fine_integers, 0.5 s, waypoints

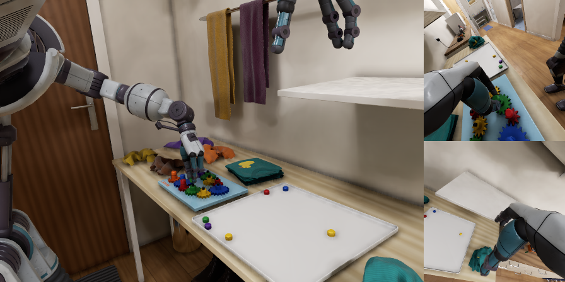R 566 -353 525, 0 0 -100, 100 0 0, 119, tips 21 -14 152, 30 130 154, 6 130 155. L 485 211 86, -8 -2 -100, -16 99 -1, 6, tips 21 -38 153, 24 -74 155, 9 -55 84. Camera 165 -845 518, 35 90 -26, 92 -38 -8
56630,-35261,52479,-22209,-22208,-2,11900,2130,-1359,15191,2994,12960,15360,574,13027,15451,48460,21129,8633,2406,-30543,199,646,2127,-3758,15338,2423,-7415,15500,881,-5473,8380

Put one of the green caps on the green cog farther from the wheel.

56616,-35238,52475,-22203,-22214,8,11900,2125,-1353,15192,2996,12954,15362,572,13023,15453,48450,21140,7858,2563,-30533,172,0,2221,-4311,15227,2467,-6911,15415,881,-5475,8371
